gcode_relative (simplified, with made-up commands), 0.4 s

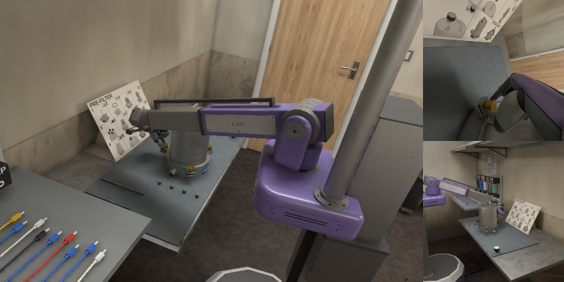R 615 -368 785, -52 -5 -85, 10 -100 0, 4, tips 16 30 121, 16 65 123, 7 32 69, -8 29 64, -17 31 56. Base. Camera 194 845 1555, 13 -86 -49, -96 -23 14

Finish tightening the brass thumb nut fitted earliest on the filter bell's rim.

G91 G1 X0.0 Y0.0 Z0.0 A0.0 B0.0 C0.0 S9.6
M100 (thumb) -1.8 -13.3 3.7
M100 (index) -0.9 14.4 2.8
M100 (ring) -0.4 0.3 1.1
